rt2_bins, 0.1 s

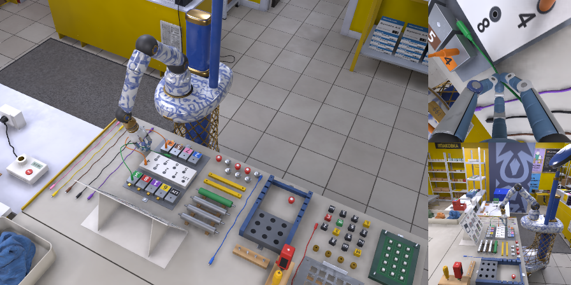R 427 38 866, -23 26 -94, 41 -85 -34, 0, tips 0 -6 149, 7 4 150, -9 5 150. Base. Camera 1536 928 2382, -62 -29 -72, -46 88 4

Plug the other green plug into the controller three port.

0 128 128 135 128 128 128 252 128 132 126 123 125 125 133 125 125 128 128 128
